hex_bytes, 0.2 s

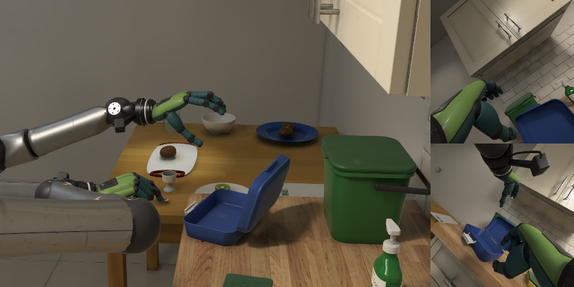R -138 591 1174, 67 70 25, 66 -72 23, 22, tips 15 21 125, 15 73 126, 7 44 74, -10 40 65, -21 39 59. L -8 430 1269, 84 53 -12, -53 85 8, 82, tips 15 1 124, 21 -96 126, 4 -95 125, -12 -96 122, -27 -93 108. Camera 683, 1 35 94, 100 -2 0

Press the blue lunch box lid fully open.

7FE7F07E0800800800C648008008008008008008008008008008008008008008007F380C7E580080080026B800800800800800800800800800800800800800800800
